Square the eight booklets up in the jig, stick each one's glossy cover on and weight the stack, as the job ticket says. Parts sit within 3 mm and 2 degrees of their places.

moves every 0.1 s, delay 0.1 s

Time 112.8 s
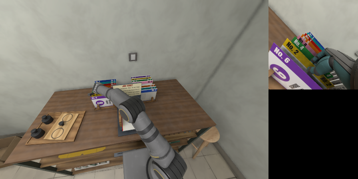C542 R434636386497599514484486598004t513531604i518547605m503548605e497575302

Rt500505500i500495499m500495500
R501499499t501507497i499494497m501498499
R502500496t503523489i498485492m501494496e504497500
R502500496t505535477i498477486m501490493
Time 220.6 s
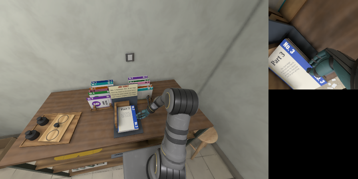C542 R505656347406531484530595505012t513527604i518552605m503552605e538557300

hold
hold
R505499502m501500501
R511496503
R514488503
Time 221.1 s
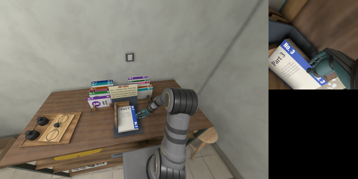C542 R506656347406531484530595505012t513527604i518552605m504552605e538557300

R514478503
R512468506501499498500
R511462511501496496500m499500499
R510462519502493493500
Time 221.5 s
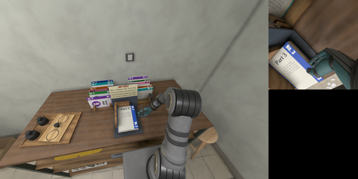C542 R510649349406532484531595505012t513527604i518552605m504552606e538555297

R510465528502490489500
R509468538504486485500
R508471547506483481500
R507473552508480478500
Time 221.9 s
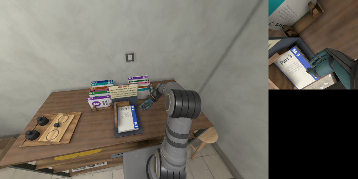C542 R513638357414543474542590513012t513527604i518552605m503552605e537554295

R505474555510479477500
R503476556512478477500
R500477555514478478500
R497479554515478478500
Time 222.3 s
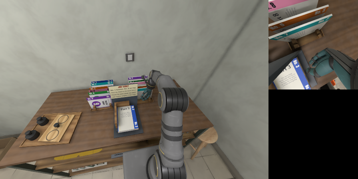C542 R516631374435566462557575533012t513527604i518552605m503552605e533559304

R493480552516478479500
R489481550518478480500
R486482548519478481500
R483483545520478483500
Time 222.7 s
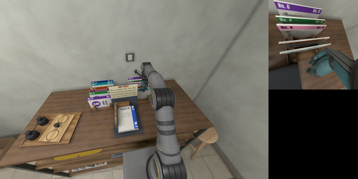C542 R514625390462585463561553559012t513527604i518552605m503552605e528567312

R481484543521478484500
R479484541522478485500
R478485539523478486500
R477485537524478488500
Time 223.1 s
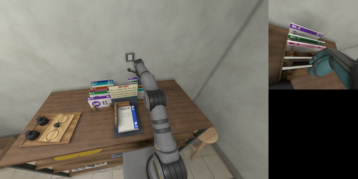C542 R509621405486596477551527582012t513527604i518552605m503552605e522572315

R477486535525478489500
R477486534525478491500
R477487533525477492500
R478487532526477494500
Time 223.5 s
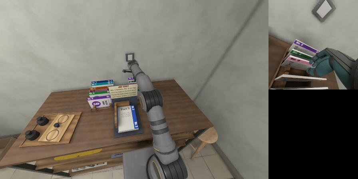C542 R502616417500600502531498595012t513527604i518552605m503552605e518572315

R479488532526478496500
R480488531527478498500
R480489530526478499500
R482490528524480500500
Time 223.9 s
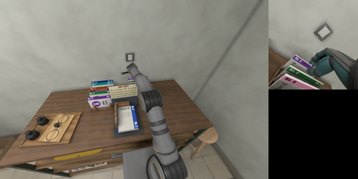C542 R496612428502595530506470595012t513527604i518552605m503552605e517571313

R484492525521482501500
R488493520517486502500
R492495514513490502500
R495496508
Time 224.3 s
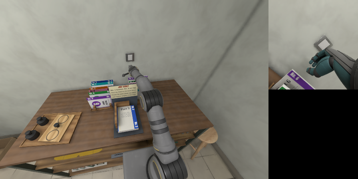C542 R490610436494586550489450586012t513527604i518552605m503552605e518573315

R498498504504497501500
hold
hold
R501500500
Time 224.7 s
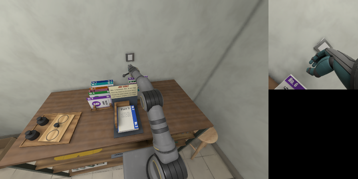C542 R489609438491584554486445583012t513527604i518552605m503552605e518574316

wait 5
R502500500
hold
hold
hold
hold
